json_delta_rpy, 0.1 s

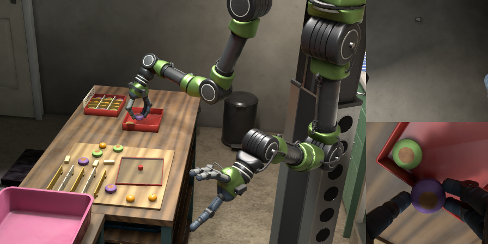R 358 -616 75, 1 0 -100, -96 -27 -1, 34, tips 0 -26 145, 12 25 147, -12 25 146. L 531 383 334, 94 34 0, 1 0 -100, 126, tips 0 75 145, 12 -74 147, -12 -74 147. Base. Camera 946 1251 1023, -35 -82 -45, -92 38 3

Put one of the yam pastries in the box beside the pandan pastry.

{"right": {"position": {"x": -8.0, "y": -3.1, "z": -3.3}, "rotation": {"roll": 0.0, "pitch": 0.2, "yaw": 0.5}, "grip": 0.15}}
